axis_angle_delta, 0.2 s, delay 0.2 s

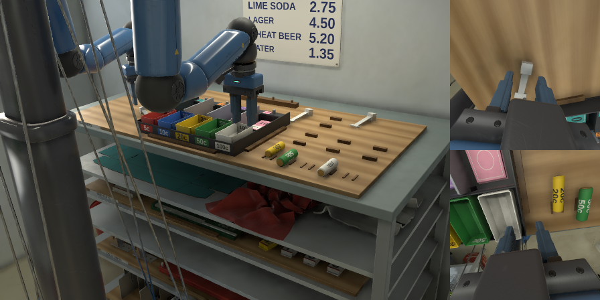R 347 -195 105, 0 1 -100, 2 -100 -1, 36. L 434 293 65, -1 0 -100, 89 -45 0, 40. Base. Camera -600 -883 514, 72 58 -39, 61 -79 -5

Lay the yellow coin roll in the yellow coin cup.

right position: -0.2 -7.1 -2.7; rotation: -1.00 -0.04 -0.05 0.6
left position: 0.1 0.0 -0.1; rotation: 0.02 -0.66 -0.75 0.2
base: 0.0 0.0 0.0
